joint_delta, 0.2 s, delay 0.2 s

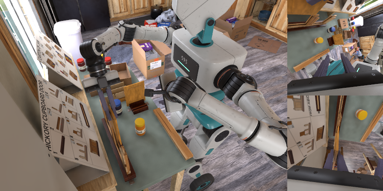R joints 109 0 -91 50 -55 79 -40, 537 122 1137, -2 50 -87, -100 -3 0, 14. L joints 118 67 -92 120 -38 71 -134, 324 112 1155, -11 -70 -71, -11 -70 71, 48. Torso joints 367. Base. Camera 594 627 1705, -26 -68 -69, -92 39 -4

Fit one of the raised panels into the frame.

R491505496514495488503486
